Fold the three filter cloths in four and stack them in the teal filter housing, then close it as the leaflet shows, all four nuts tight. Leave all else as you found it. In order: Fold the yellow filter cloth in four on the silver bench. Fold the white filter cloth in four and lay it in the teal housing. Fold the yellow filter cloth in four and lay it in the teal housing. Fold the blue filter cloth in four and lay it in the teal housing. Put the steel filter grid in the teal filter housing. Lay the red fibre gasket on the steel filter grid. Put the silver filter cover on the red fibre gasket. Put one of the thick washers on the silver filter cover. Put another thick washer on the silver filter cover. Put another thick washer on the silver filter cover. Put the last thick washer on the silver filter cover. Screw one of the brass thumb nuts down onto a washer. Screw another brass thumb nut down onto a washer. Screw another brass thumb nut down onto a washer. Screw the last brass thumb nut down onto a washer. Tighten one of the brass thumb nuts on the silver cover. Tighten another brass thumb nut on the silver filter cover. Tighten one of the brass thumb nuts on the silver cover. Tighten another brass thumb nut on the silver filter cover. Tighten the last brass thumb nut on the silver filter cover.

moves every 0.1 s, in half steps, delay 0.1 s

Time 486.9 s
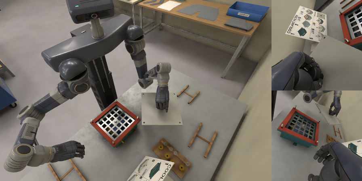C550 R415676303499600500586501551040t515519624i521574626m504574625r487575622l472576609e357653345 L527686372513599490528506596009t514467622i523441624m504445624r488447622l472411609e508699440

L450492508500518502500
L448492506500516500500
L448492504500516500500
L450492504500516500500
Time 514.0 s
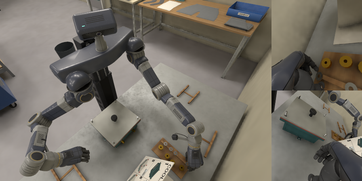C550 R415695303500600500586501551040t515519624i521574626m504574625r487575622l472576609e357672345 L561724298500600500503500600018t515476624i515430625m506457574r490460566l479461560e530676394

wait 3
Lt500496500i500504500
hold
Lt500496500
Lt500497500i500504500
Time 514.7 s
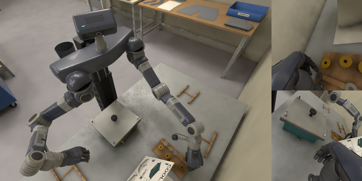C550 R415695303500600500586501551040t515519624i521574626m504574625r487575622l472576609e357672345 L560724298500600500503500600014t515474624i515433625m506457574r490460566l479461560e530676394

Lt500497500
Lt500497500i500504500
Lt500497500i500499500
Li501503499m500500499r500500499l500500499
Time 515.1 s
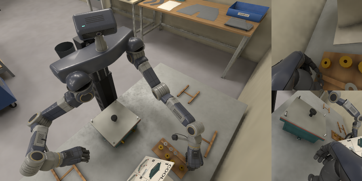C550 R415695303500600500586501551040t515519624i521574626m504574625r487575622l472576609e357672345 L560724298500600500503500600010t515471624i515435625m506457574r490460566l479461560e530676394

Lt500495498i501507498m500500497r500500497l500500497
Ll501500497
Lt500495499i500507499m500500497r500500497
Lm500500497r500500497l501499498
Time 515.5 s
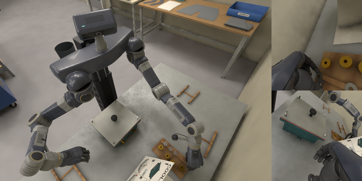C550 R415695303499600500586501551040t515519624i521574626m504574625r487575622l472576609e357672345 L560724298500600500503500600008t516470624i515437625m506457572r490460564l479461557e530676394

Lt500494499m500500497r500500497l500500498
Li501506498m500500497r500500497l500500498
Lm500500497r500500497l500500498
hold
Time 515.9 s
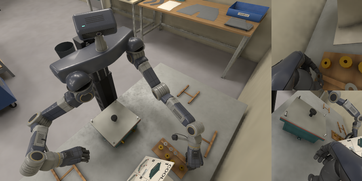C550 R415695303500600500586501551040t515519624i521574626m504574625r487575622l472576609e357672345 L560724298500600500503500600008t515470624i515437625m507456568r490460560l479460555e530676394

Lm500500497r500499498l500499498
hold
hold
Lm500499499r499498499
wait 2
L500494504
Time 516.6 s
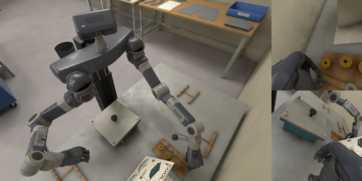C550 R415695303500600500586501551040t515519624i521574626m504574625r487575622l472576609e357672345 L560724298500600500503500600009t515470624i515437625m507455564r490458557l478459552e530676394

L500488504
L500486504
L498486504
L498488504
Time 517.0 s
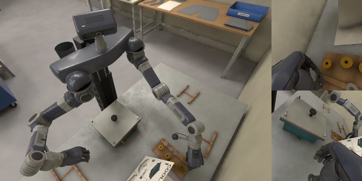C550 R415695303499600500586501551040t515519624i521574626m504574625r487575622l472576609e357672345 L560722298500600500503500600009t515470624i515437625m507455564r490458557l478459552e530676394

L500490504
L500492502
hold
hold
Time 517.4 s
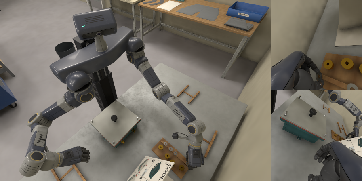C550 R415695303499600500586501551040t515519624i521574626m504574625r487575622l472576609e357672345 L560721298500600500503500600009t515470624i515437625m507455564r490458557l478459552e531675394

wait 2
L496484508
L492468512
L489454516
L481444523
